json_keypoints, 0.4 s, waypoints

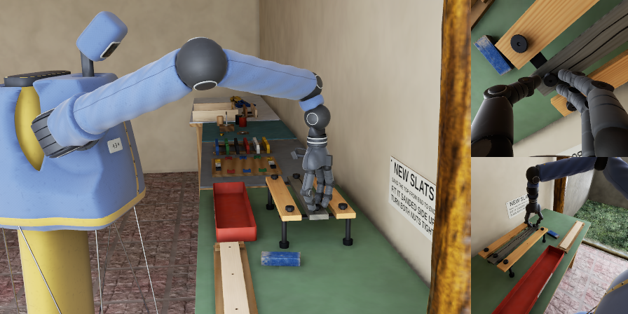R 813 -63 143, 0 1 -100, 44 90 1, 29, tips 0 -27 177, 15 25 178, -15 24 178. Base. Camera 925 -1608 650, -22 95 -23, 97 22 -3
{"arm": {"points": [813.7, -64.1, 262.6, 802.8, -84.7, 142.4, 824.1, -40.8, 142.9], "thumb": [0.0, -26.6, 176.6], "index": [15.2, 25.0, 177.7], "middle": [-15.2, 24.5, 177.8]}, "base": [0.0, 0.0, 0.000]}

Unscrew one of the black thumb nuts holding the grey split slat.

{"arm": {"points": [812.6, -64.0, 260.2, 793.2, -70.8, 140.1, 831.9, -54.2, 140.3], "thumb": [0.0, -21.5, 176.6], "index": [15.2, 21.0, 177.8], "middle": [-15.2, 20.5, 177.8]}}
